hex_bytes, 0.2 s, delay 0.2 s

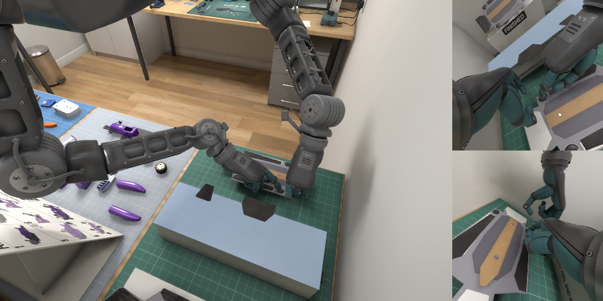R 74 597 395, 21 97 -11, 86 -24 -45, 0, tips 33 78 95, 29 113 120, 6 40 64, -10 38 58. L 166 559 369, 5 99 10, 38 -11 92, 17, tips 17 -25 107, 17 -69 108, 7 -44 74, -10 -40 66. Base. Camera 1470, -2 74 67, 100 2 0

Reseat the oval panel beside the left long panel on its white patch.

8007F2819800800800FFF80080080080A7EF801800800800800800800800800800800800800D31800800800800800800800800800800800800800800800
